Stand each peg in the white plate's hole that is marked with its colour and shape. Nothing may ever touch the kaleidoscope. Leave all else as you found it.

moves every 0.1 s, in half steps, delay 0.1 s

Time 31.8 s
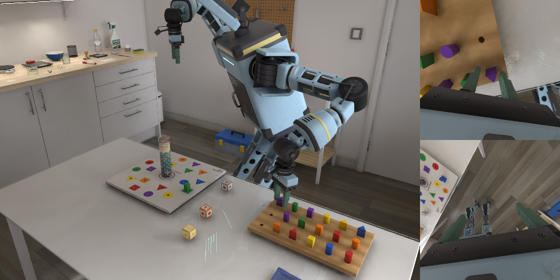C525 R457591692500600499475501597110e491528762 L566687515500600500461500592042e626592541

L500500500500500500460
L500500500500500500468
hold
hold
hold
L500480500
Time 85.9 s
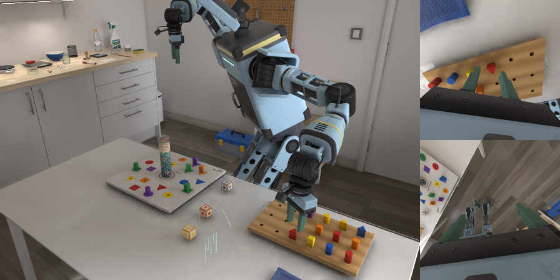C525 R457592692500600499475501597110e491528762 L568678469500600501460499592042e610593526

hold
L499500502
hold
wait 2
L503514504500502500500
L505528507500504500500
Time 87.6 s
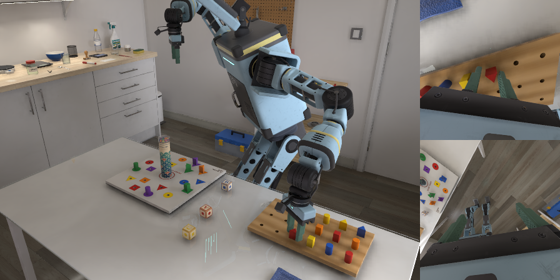C525 R457592692500600499475501597110e490528762 L569688470500600500462500592030e608596525

hold
hold
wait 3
L500480500
L499458502
L488440510500504500500
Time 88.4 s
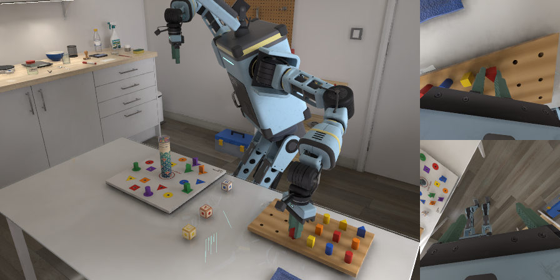C525 R457592692500600499475501597110e490528762 L569685470500600500462500592020e609595525

L472432520501510498500e517484511
L450436533501518498500e507488504
L430448546500524500500e497488496
L419468556500528500500e486490488
L412482559502530501500e477498484
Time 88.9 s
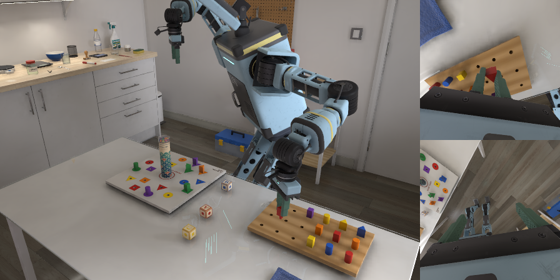C525 R457592692500600499475501597110e490527762 L557670479500600499476501597020e612591527

L410494560502532501500
L412500559500532500500
L410498560500534500500
L410500560500536500500
L410500560500536500500
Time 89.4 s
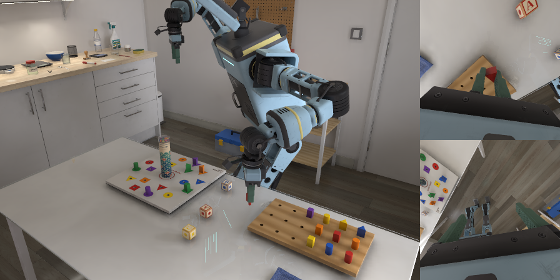C525 R457592692500600499475501597110e491528762 L530668496500600500510500600020e599589519

L410500560500536500500
L410498560502538501500
L412498559502538501500
L412500559500538500500
L411500558500536500500
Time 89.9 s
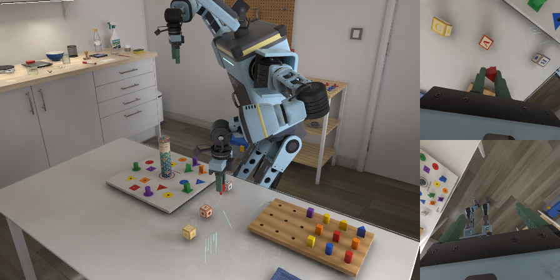C525 R457592692500600499475501597110e491528762 L508668511500600500540500592020e583588513

L408498559500536500500e402488487
L411498558500536500500
L411496556499536502500
L411500561500534500500
L410498560499534502500
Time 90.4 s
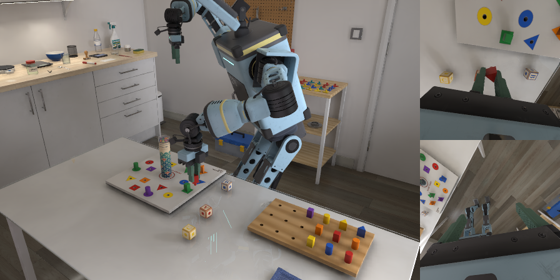C525 R457592692500600499475501597110e490528762 L484668526501600500569500573020e556586510

L410500560501532503500
L410500560502530501500e401494529
L413502557500528500500
L418504553499526502500
L429512547499520502500
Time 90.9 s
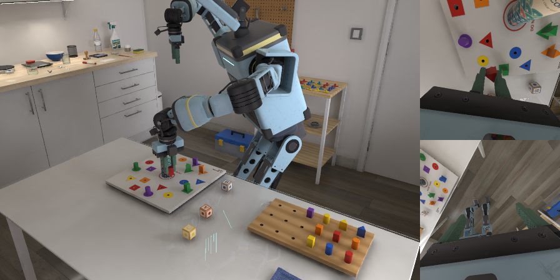C525 R457592692500600499475501597110e491528762 L459669542501600500586499550020e529585517

L446520536499512502500
L462526526
L480526513
L494522504
L498514499
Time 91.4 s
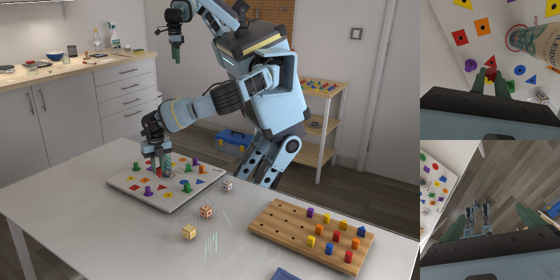C525 R457592692500600499475501597110e491528762 L449675549500600500590500544020e515589524

hold
hold
hold
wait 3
L505522498
L509542496e498514504
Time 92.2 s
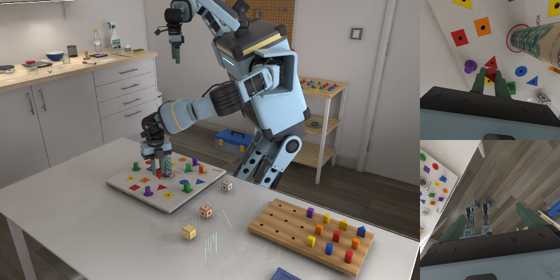C525 R457592692500600499475501597110e491528762 L448676549500600500590500544020e515590525

L508548497e495516506
L500538500
L502530501
L500520500
L500518500
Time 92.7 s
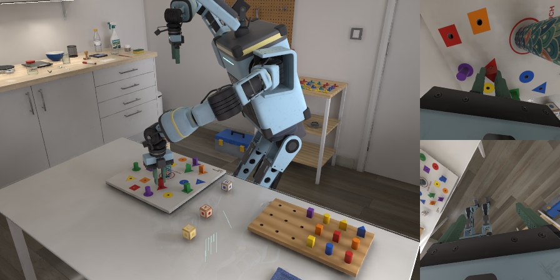C525 R457592692500600499475501597110e490528762 L450687549500600500590500544020e514594526

L500520500
hold
L500506500
hold
hold
L501506498500500500522
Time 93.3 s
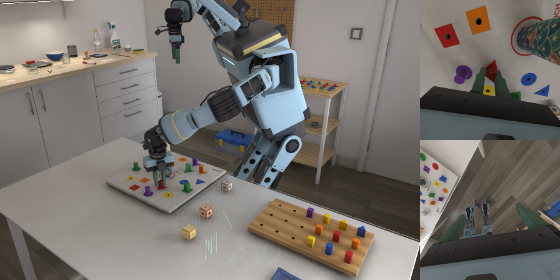C525 R457592692500600499475501597110e490528762 L450689549500600500590500544020e513596527

hold
hold
hold
hold
hold
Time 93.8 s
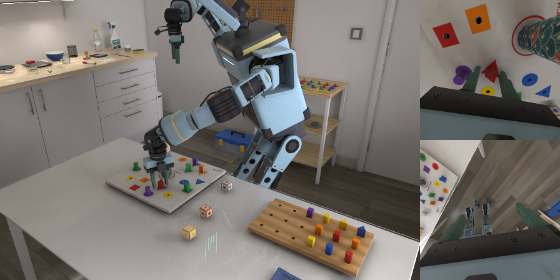C525 R457592692500600499475501597110e490528762 L450690549500600500590500544042e513596527

hold
L500478500
L503454499
L512434495
L529424487e537456471
L551424474501498498500e559454462
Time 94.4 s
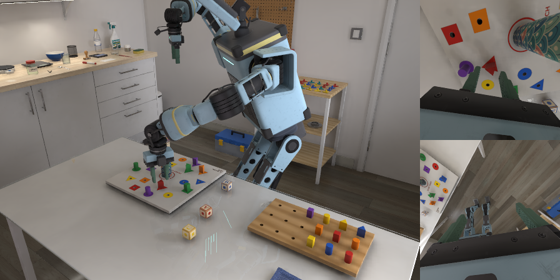C525 R457592692500600499475501597110e490528762 L451681548500600500590500544042e516592524

L570434463501494498500
L585454455501492498500
L596476452501492498500
L599490449500490500500
L600498447500490500500
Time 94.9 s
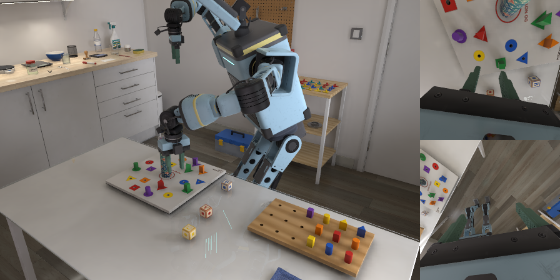C525 R457592692500600499475501597110e490528762 L470666538500600500588500548042e538584514

L600502447501490498500
L599502449501490498500
L599502449500488500500
L599502449500488500500
L599502449501488498500
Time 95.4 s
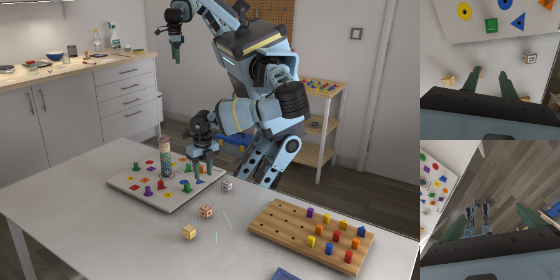C525 R457592692500600499475501597110e490528762 L497666525499600500582500557042e569586510

L600502447501488498500e606514529
L598502446500488500500e606516535
L597500450500490500500e599516538
L597500450500490500500e588514544
L599502449500488500500
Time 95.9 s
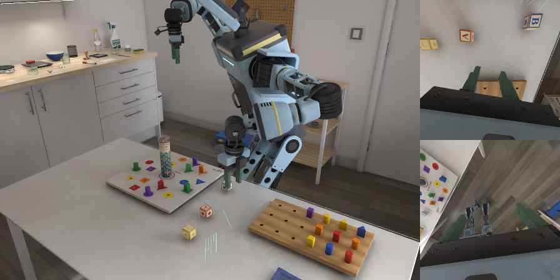C525 R457591692500600499475501597110e491528762 L524666511500600500576500565042e598590518

L600502447498488499500
L597500448500488500500e563500545
L599502449500488500500e557506546
L598502446500488500500e548504542
L600502447498490499500e539500538
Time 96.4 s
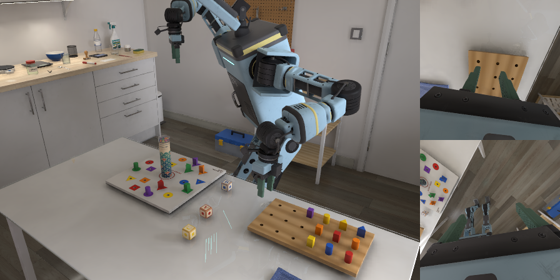C525 R457591692500600499475501597110e491527762 L551666497499600501568500573042e617591531

L598498446498490499500e531498531
L599504449500490500500e526500529
L595510449500490500500e520504523
L585524455498492499500
L571536461498494499500
